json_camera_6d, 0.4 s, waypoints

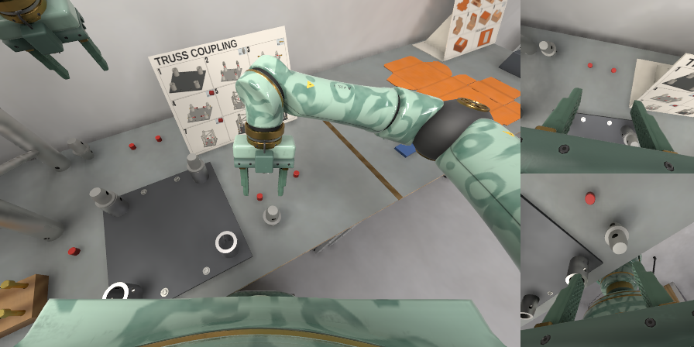R 7 34 439, -1 79 61, 100 1 0, 64. L -367 -219 413, -13 24 96, 92 -34 21, 64. Base. Head 0 57. Camera 544, 0 -54 -84
{"right": {"position": [0.007, 0.034, 0.439], "rotation": [0.007, -0.608, 0.794, 1.000, 0.009, -0.003], "gripper": 0.064}, "left": {"position": [-0.367, -0.219, 0.413], "rotation": [-0.379, -0.908, 0.176, 0.917, -0.343, 0.205], "gripper": 0.064}, "base": [0.000, 0.000, 0.000], "head": [0.001, 0.996]}

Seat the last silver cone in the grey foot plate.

{"right": {"position": [0.006, 0.034, 0.439], "rotation": [0.008, -0.608, 0.794, 1.000, 0.007, -0.004], "gripper": 0.064}, "left": {"position": [-0.368, -0.219, 0.414], "rotation": [-0.380, -0.908, 0.176, 0.917, -0.344, 0.203], "gripper": 0.064}, "base": [0.001, -0.007, -0.052], "head": [0.002, 0.995]}
